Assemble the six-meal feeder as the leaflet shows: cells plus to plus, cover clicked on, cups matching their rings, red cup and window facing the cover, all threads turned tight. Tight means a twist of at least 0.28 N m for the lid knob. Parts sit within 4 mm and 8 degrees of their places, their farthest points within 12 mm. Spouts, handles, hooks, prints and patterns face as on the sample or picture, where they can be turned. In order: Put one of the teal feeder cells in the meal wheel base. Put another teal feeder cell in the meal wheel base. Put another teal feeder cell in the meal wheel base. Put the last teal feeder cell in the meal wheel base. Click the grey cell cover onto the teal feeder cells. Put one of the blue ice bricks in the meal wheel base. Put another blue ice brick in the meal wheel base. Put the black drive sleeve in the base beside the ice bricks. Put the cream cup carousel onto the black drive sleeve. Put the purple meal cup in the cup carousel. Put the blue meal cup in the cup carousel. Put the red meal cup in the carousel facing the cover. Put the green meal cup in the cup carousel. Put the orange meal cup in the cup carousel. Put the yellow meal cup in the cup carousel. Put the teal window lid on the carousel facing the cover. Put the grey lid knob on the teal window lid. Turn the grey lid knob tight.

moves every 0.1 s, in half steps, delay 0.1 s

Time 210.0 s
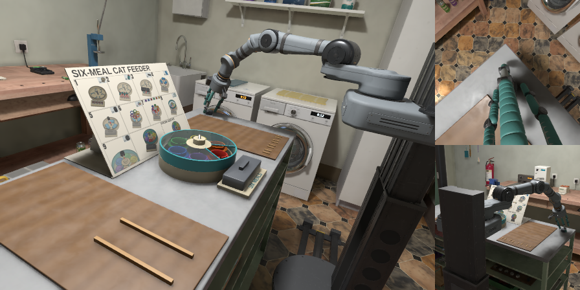C523 R501590602475590536544478587066e557495540

hold
hold
hold
hold
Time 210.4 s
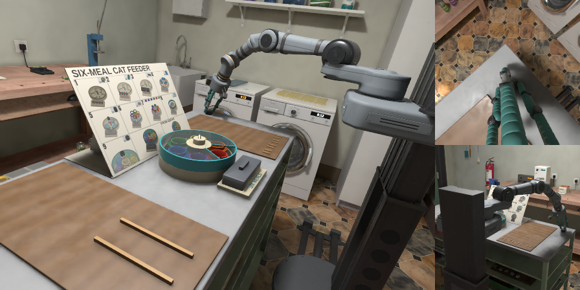C523 R501590602475590536544478587049e557495540

hold
R500500500500500500490
hold
R499490497
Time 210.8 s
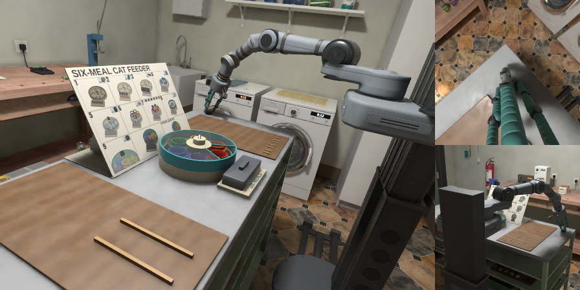C523 R501590602475590536544478587049e557495540

R501472491
R500460465
R498464425500502500500
R495472393
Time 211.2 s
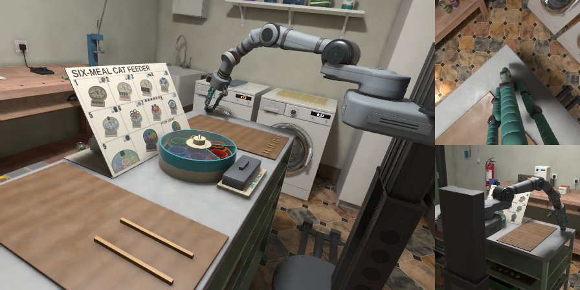C523 R501585599475590536544478587048e556487538

R492474382
R495476381
R497476382499502497500
R496476380
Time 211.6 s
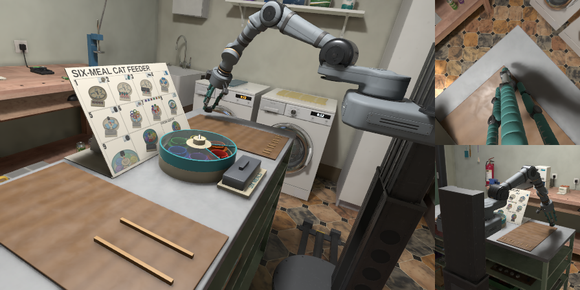C523 R500579575474590536545478587048e551470522

R496476380
R495476381
R496476384
R496476384
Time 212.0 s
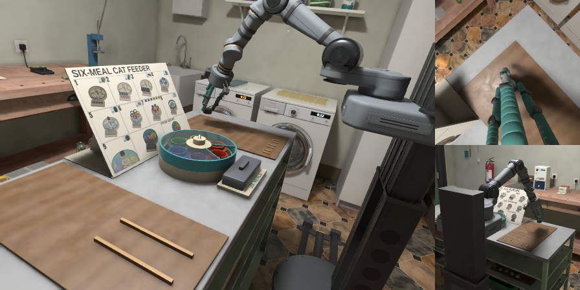C523 R498573549475590536545478586048e548462500

R494476383500502500500
R495476381
R497476382
R496476384499502497500
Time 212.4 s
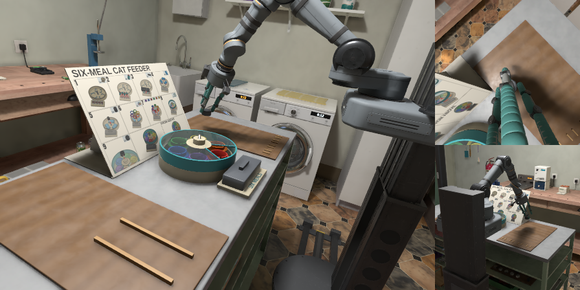C523 R497568523475590536546478586048e550456478

R494476383
R494476383
R494476383500500500500
R494474383
